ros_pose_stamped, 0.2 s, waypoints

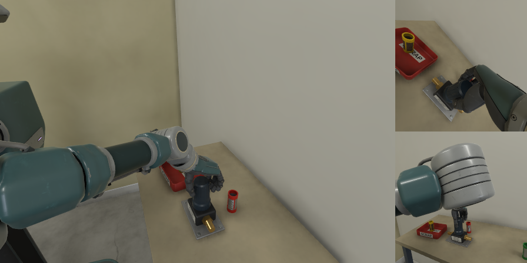R 567 -154 113, -1 0 -100, 91 42 -1, 44, tips 14 16 124, 21 75 126, 4 76 125, -13 71 121, -28 76 110. Base. Camera 455 -590 535, 21 86 -46, 97 -24 -1
pose: {position: {x: 0.5673, y: -0.1541, z: 0.1126}, orientation: {x: -0.540, y: -0.842, z: 0.003, w: 0.004}}
gripper: {position: 0.0444}
thumb: {thumb_x: 0.0142, thumb_y: 0.0162, thumb_z: 0.1240}
index: {index_x: 0.0213, index_y: 0.0752, index_z: 0.1258}
middle: {middle_x: 0.0044, middle_y: 0.0760, middle_z: 0.1253}
ring: {ring_x: -0.0129, ring_y: 0.0707, ring_z: 0.1212}
little: {little_x: -0.0276, little_y: 0.0757, little_z: 0.1097}
base: {forward: 0.0000, left: 0.0000, turn_left: 0.000}

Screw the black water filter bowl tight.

pose: {position: {x: 0.5675, y: -0.1537, z: 0.1129}, orientation: {x: -0.684, y: -0.729, z: 0.006, w: 0.003}}
gripper: {position: 0.0268}
thumb: {thumb_x: 0.0192, thumb_y: 0.0582, thumb_z: 0.1099}
index: {index_x: 0.0203, index_y: 0.0522, index_z: 0.1198}
middle: {middle_x: 0.0044, middle_y: 0.0630, middle_z: 0.1223}
ring: {ring_x: -0.0129, ring_y: 0.0703, ring_z: 0.1212}
little: {little_x: -0.0276, little_y: 0.0714, little_z: 0.1096}
base: {forward: -0.0010, left: 0.0006, turn_left: 0.000}
